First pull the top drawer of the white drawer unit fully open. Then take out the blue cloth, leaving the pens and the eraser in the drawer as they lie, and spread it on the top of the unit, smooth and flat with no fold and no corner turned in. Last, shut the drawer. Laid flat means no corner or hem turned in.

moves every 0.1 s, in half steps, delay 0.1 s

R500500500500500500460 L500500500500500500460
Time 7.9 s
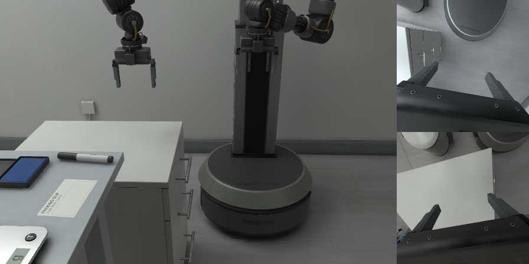C526 R446602553500600500600500493110e415508599 L549597563500600500600500493110e610567605

R500494498500494502460 L496498498496498504460
R498486496500484504460 L489498493489494509460
R496478494498474506460 L483496487481488515500
R493472493498466506460 L477496482476486520460
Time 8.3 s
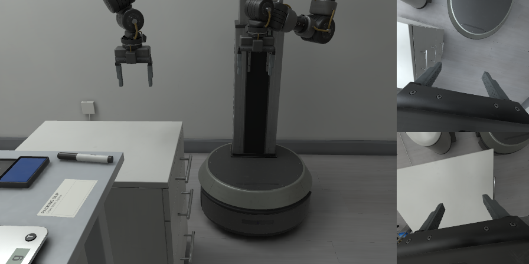C526 R446600553498600500600502500082e415508598 L547597562496600495600504496087e611567604

R495470492498462506460 L475494482474484522460
R495470492497462508467 L475494484474484522472
R495472492497462508500e495474490 L475492482472484522500
R495472492499462508500e495474490 L475492482472484524500
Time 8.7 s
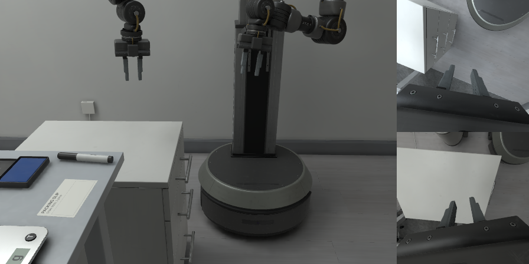C526 R445595551495600497597506523031e414505598 L543596559485596478599516504038e619567599

R495470490499462508500e495472490 L470490479474488526500
R493468489499462508500e495466488 L460488475476494528500
R491464489499462508500e495460486 L450486472477498530500
R493462489501462508500e497462484 L446484474477500530500
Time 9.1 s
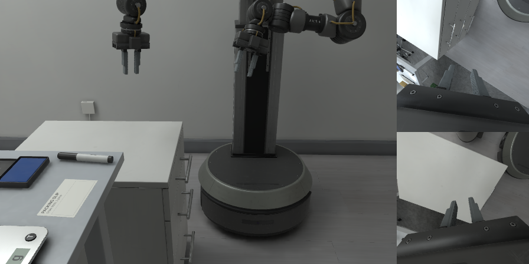C526 R443588549490599493585512551027e413498596 L535593554469585456593537507038e628562579

R493464489501462510500e499462482 L446486472481502531500
R493466489501462510500e499462484 L446484472485506531500
R493466491501462510500e499464488 L442484473491510533500
R495466492501462510500e499466488 L438482475495516534500e498482480
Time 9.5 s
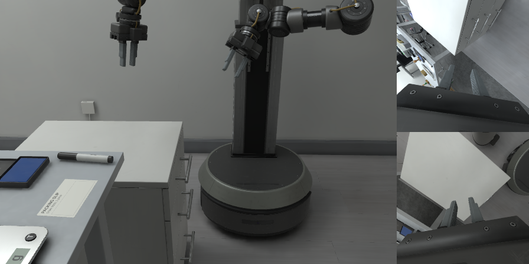C526 R441581547485598491567517572027e412490593 L524590548451570448582557499038e625547557

R495468492503462510500e501464488 L436484475501520532500e506498496
R495468490503464510500e501462486 L436484475508522529500e504500500
R495468490503464510500e503460486 L442486477514522525500e502496496
R493468489503464512500e503458484 L449488484520524520500
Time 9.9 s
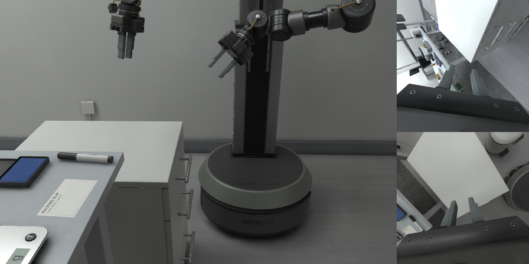C526 R440574545481597488544520587027e412483590 L511587543431558457567573491038e625545554

R493468491505464512500e503462484 L457490488525524516500
R493466489505464512500e503468486 L459490489527524514500
R493464489505462512500e505466492 L465490489523522514500
R493462489505462512500e505468490 L469492491519518512500
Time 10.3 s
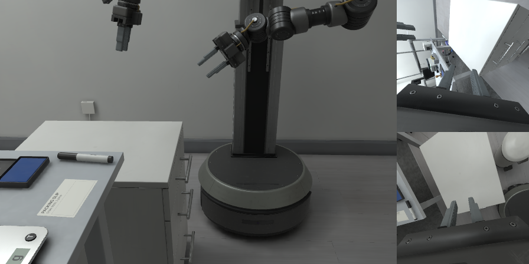C526 R439567543476596485518520596027e413475588 L502585540419555479557582494038e623542551

R493462489505464512500e505472492 L480494494513512507500
R495464490507464513500e502480496 L490496497
R495468492507464513500e504476494
R495470492507464513500e507468493
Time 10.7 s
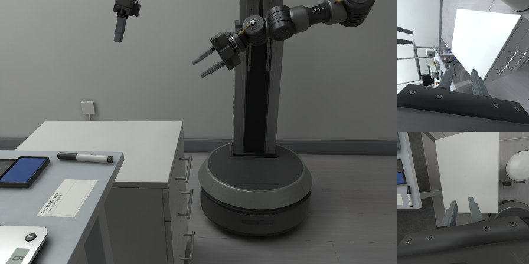C526 R437560541472594482490516598027e414470587 L498584539415552489553585496038e620539549

R495470492507466515500e507468493
R495470492509466515500
R495470492509464515500
R493470491509464515500e506470495
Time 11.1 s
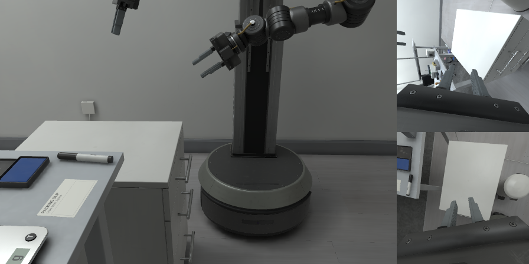C526 R436554539468593480465508593027e415464585 L498584539415552489553585496038e620540549

R495472492507470513500e504468498
R496476494505476510500e504478498
R498486496504484506500e502492500
hold
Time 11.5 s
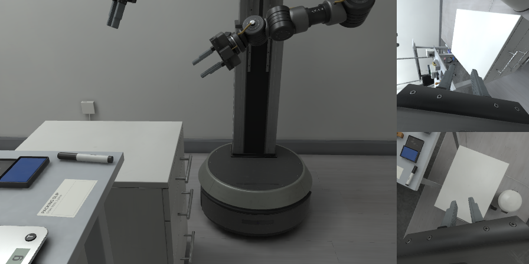C526 R435548537465591477446500584027e416459585 L498584539416552489553585496038e620540549

hold
R500500500500500500500
hold
hold
R502504500 L500504500
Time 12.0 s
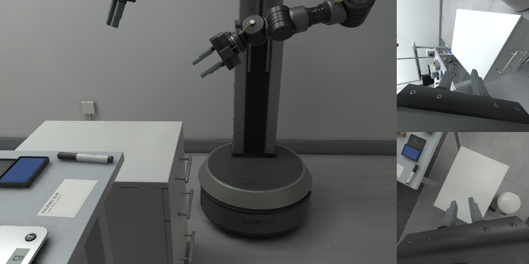C526 R435548537465591477444500583027e416459585 L498584539416552489553585496038e620540549

R500512500e500510500 L500510500e500514502
R500520500e500520502 L500520500e502524500
R500528500e500530502 L502528500e502532500
R502534500e500536502 L500534498e500536500
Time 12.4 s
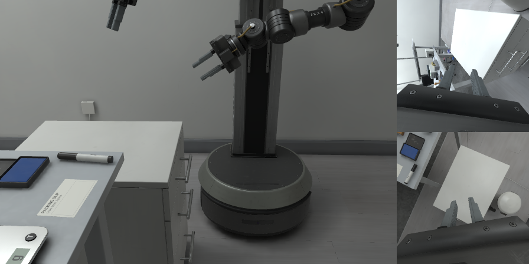C526 R435551537465591477444500583027e416461584 L498587539416552489553585496038e620542549

R500544500e500544500 L500544500e500542502
R500550500e500548500 L500552500e498546502
R500554500e500550498 L500554500e500548504
R500548500e500546500 L500548500e500546502
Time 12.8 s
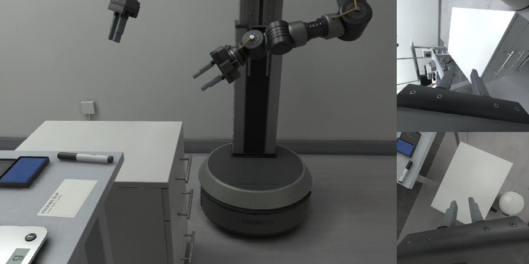C526 R435561537465591477445500583027e416469584 L498597539416552489553585496038e620550550

R500546500e500544500 L500544500e500544502
R502540500e500540502 L502540500e500542500
R502540502e500542502 L502540500e500542500
R500540500e500542502 L500542500e500542500
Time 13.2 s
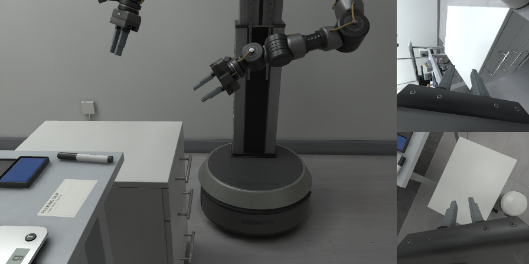C526 R435570537465591477444500583027e416479584 L498606539416552489553585496038e620560550

R500542500e500542502 L500542500e500542500
R500544500e500544500 L500544500e500544500
R500542500e500542502 L500540500e500542498
R500544500e500544500 L500544500e500544500
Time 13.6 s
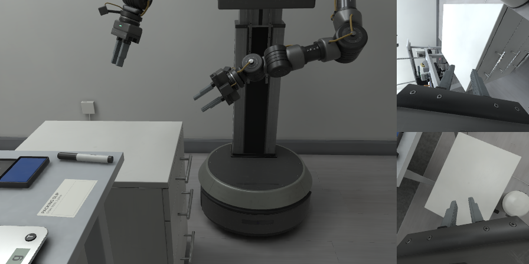C526 R435579537465591477444500583027e416487584 L498615539416552489553585496038e620569550

R500542500e500542500 L500542500e500544500
R500540500e500544502 L500542500e500544500
R502542500e500544502 L500542500e500544500
R502544500e500544500 L502544500e500544500
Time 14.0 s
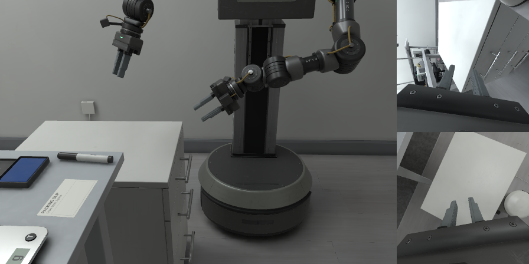C526 R435587537465591477444500583027e416496584 L498623539416552489553585496038e620578550

R500546500e500544500 L502546500e500544500
R500542500e500544502 L500542500e500542500
R500540502e500542502 L500540500e500542500
R500542500e500542500 L500542500e500542500
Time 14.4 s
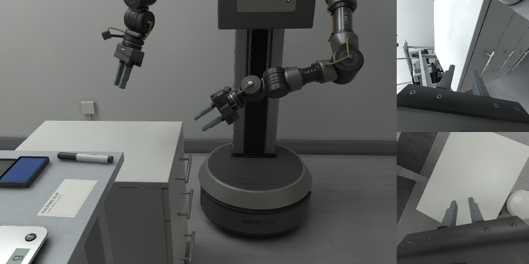C526 R435597537465591477444500583027e416506584 L498633539416552489553585496038e620587550

R500540500e500542500 L500542500e500542500
R502542500e500542500 L500542500e500542500
R502542500e500542500 L500540502e500542500
R500542500e500542500 L500542502e500542500
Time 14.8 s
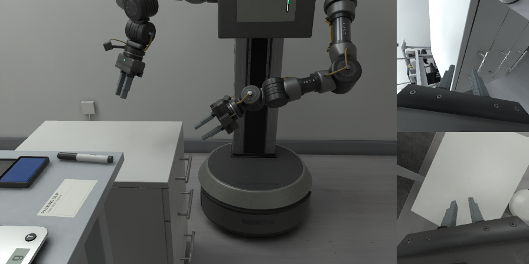C526 R435606537465591477444500583027e416514584 L498642539416552489553585496038e620595550

R500540500e500540502 L500540500e500542500
R500540500e500542502 L500540500e500542500
R500544500e500544500 L500544500e500544500
R500544500e500544502 L502544500e500544500
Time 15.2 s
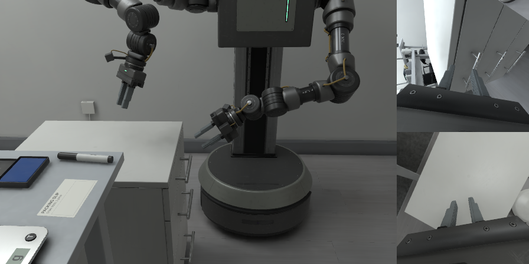C526 R435614537465591477444500583027e416523584 L498650539416552489553585496038e620604550

R500542500e500542502 L500542500e500542500
R500540500e500542502 L500540500e500542498
R500536500e500540502 L500536500e500542496
R502528500e500534504 L500530500e502536494
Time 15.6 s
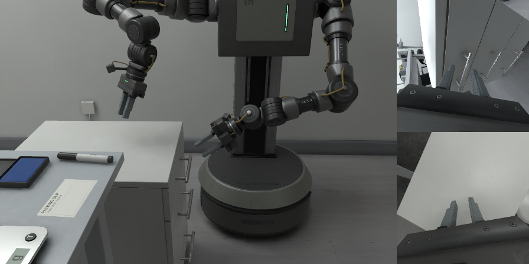C526 R435622537465591477445500583027e416532584 L498658539416552489553585496038e620613550

R502520500e500524502 L500520500e500524496
R500512502 L502512500e500512500
Le500504502
R500502500
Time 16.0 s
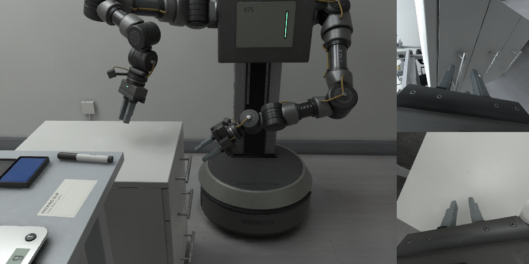C526 R435627537465591477444500583027e416537585 L498663539416552489553585496038e620618549

hold
hold
hold
L482510497
L467520491
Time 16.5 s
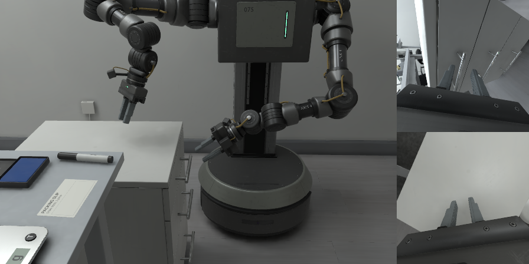C526 R435627537465591477445500583027e416537585 L498663539416552489553585496038e620618549

L455526488
L455526486
L459524489500500500500
L465522491
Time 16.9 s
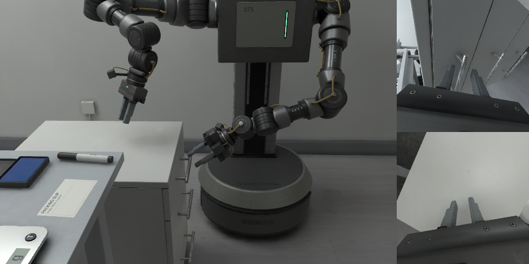C526 R435627537465591477445500583027e416537585 L490668537415552489553585496038e611619552

L478514494
hold
L500500500
L500500500500500500462
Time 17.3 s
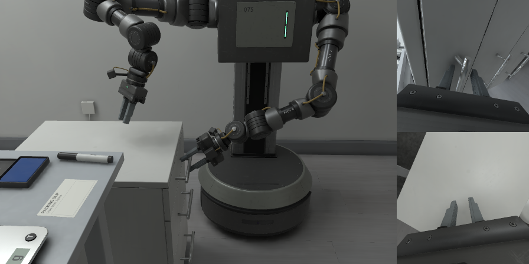C526 R435627537465591477444500583027e416537585 L485671536415552489553585496038e604619554

hold
hold
hold
hold
